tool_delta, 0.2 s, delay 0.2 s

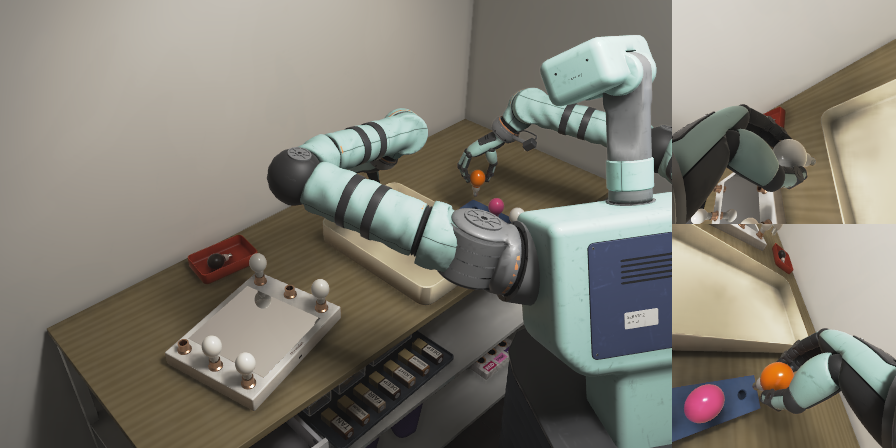R 295 883 1377, 0 100 0, -100 0 9, 28, tips 13 19 105, 18 60 105, 3 59 105. L 18 814 1211, 0 100 0, 93 0 -37, 29, tips 13 -18 104, 17 -60 105, 3 -60 105. Base. Camera 995, -2 59 81, 100 4 0

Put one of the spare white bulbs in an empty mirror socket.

R499499508500500500485t501512497i500491498m500498499 L501500500500500500485t501488497i500509498m500503499
